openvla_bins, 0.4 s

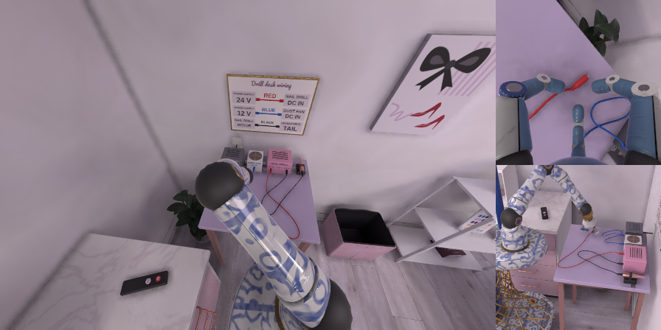R -128 161 840, -45 46 77, -4 -87 49, 42, tips 0 -29 132, 25 14 133, -25 14 133. Base. Head 4 46. Camera 743, 0 -70 -72

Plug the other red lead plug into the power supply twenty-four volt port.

126 128 129 128 128 128 56 128 133 128 124 126 128 132 125 128 128 128 128 128 128
